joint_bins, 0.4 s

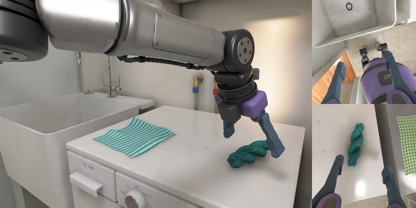R joints 97 69 -111 53 -81 53 5, 572 -708 83, 43 -16 -89, -36 -93 -1, 100. L joints 116 30 -91 112 -65 93 -97, 375 93 252, 0 0 -100, 0 -100 0, 100. Torso joints 220. Camera 107 -800 273, 78 58 -24, 59 -81 -2

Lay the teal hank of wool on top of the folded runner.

106 100 136 98 138 103 122 255 128 128 128 128 128 128 128 255 128
